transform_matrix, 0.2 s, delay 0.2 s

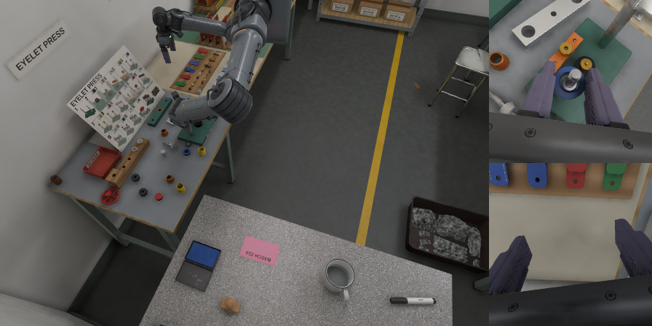R 516 -138 935, 0 0 -100, 0 100 0, 94. L 321 301 954, 20 -68 -71, -96 -29 0, 35. Base. Camera -76 1171 1919, 10 -55 -83, -99 -12 -4
right matrix: -1.000 0.000 0.000 0.516 0.000 1.000 0.000 -0.138 0.000 0.000 -1.000 0.935; gripper: 0.094
left matrix: 0.210 -0.956 0.204 0.321 -0.676 -0.293 -0.676 0.301 0.706 0.004 -0.708 0.954; gripper: 0.035
base: 0.000 0.000 0.000

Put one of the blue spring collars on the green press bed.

left matrix: 0.210 -0.956 0.205 0.322 -0.676 -0.293 -0.676 0.301 0.706 0.004 -0.708 0.935; gripper: 0.025
